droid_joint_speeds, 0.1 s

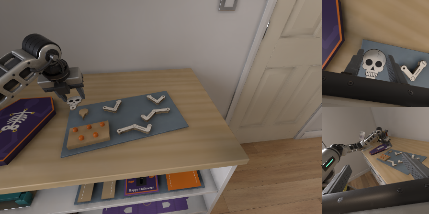R joints 35 48 8 102 -45 88 -35, 385 -233 313, 3 100 -7, 99 -4 -11, 110. L joints 47 59 -31 96 -128 97 47, 507 426 77, 33 19 -93, 50 -87 0, 49. Torso joints 378. Camera 124 18 402, 76 17 -63, 21 -98 0

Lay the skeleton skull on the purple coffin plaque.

[-0.01, 0.00, 0.01, -0.01, 0.00, 0.01, -0.01, 0.00, -0.03, 0.32, 0.16, -0.45, 0.28, -0.29, -0.75, 0.64, 0.000]
